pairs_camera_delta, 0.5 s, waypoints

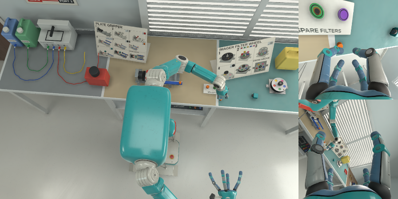R 374 367 1209, 0 -92 40, 91 -16 -39, 126, tips 0 -73 123, 72 0 123, 0 72 123, -72 0 123. L 549 -29 1815, 39 42 82, 70 -71 4, 34, tips 0 23 123, 24 0 123, 0 -24 123, -23 0 123. Base. Camera 1814, -6 -33 -94

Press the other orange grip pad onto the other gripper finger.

R: position x=+0 y=+0 z=+0 rotation rx=+0.0 ry=+0.0 rz=-0.1 | L: position x=-9 y=+7 z=+8 rotation rx=+7.7 ry=-16.7 rz=+8.2 grip=+1 thumb thumb_x=+0 thumb_y=+0 thumb_z=+0 index index_x=+0 index_y=+0 index_z=+0 middle middle_x=+0 middle_y=+0 middle_z=+0 ring ring_x=+0 ring_y=+0 ring_z=+0 | base forward=+0 left=+0 turn_left=+0.0
